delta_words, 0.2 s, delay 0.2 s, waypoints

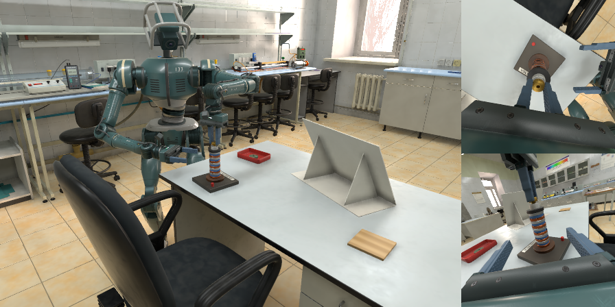R -178 505 1320, 95 0 -30, -30 0 -95, 110. L -66 426 1285, 2 100 0, -84 1 55, 23. Base. Camera 618, 0 35 94, 100 0 0

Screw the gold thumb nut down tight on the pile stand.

R right 1 tipaway 0 L left 1 cw 51 tipleft 1 close 22 B500500500
